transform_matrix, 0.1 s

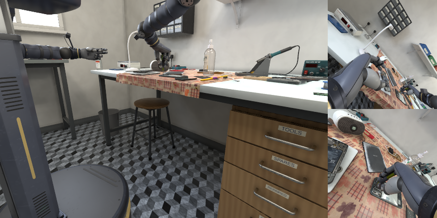R 554 -158 816, 15 -3 -99, 96 -25 15, 2, tips 15 38 124, 24 57 126, 6 55 125, -10 42 56, -22 42 51. L 470 230 905, 29 -96 0, -96 -29 0, 35, tips 15 -22 124, 24 -72 125, 6 -72 125, -10 -40 66, -22 -39 59. Base. Camera -283 -670 856, 82 49 -29, 52 -86 0
right matrix: 0.254 0.956 0.149 0.554 0.967 -0.253 -0.026 -0.158 0.012 0.150 -0.989 0.816; gripper: 0.002; thumb: 0.015 0.038 0.124; index: 0.024 0.057 0.126; middle: 0.006 0.055 0.125; ring: -0.010 0.042 0.056; little: -0.022 0.042 0.051
left matrix: -0.004 -0.956 0.292 0.470 0.000 -0.292 -0.956 0.230 1.000 -0.004 0.001 0.905; gripper: 0.035; thumb: 0.015 -0.022 0.124; index: 0.024 -0.072 0.125; middle: 0.006 -0.072 0.125; ring: -0.010 -0.040 0.066; little: -0.022 -0.039 0.059
base: 0.000 0.000 0.000

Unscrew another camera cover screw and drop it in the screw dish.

right matrix: 0.082 0.987 0.140 0.553 0.997 -0.082 -0.005 -0.161 0.006 0.140 -0.990 0.808; gripper: 0.000; thumb: 0.017 0.056 0.117; index: 0.022 0.047 0.122; middle: 0.006 0.047 0.121; ring: -0.010 0.043 0.056; little: -0.021 0.042 0.051
left matrix: -0.002 -0.956 0.292 0.471 -0.001 -0.292 -0.956 0.229 1.000 -0.002 0.000 0.904; thumb: 0.016 -0.022 0.124; index: 0.024 -0.071 0.125; little: -0.021 -0.039 0.059
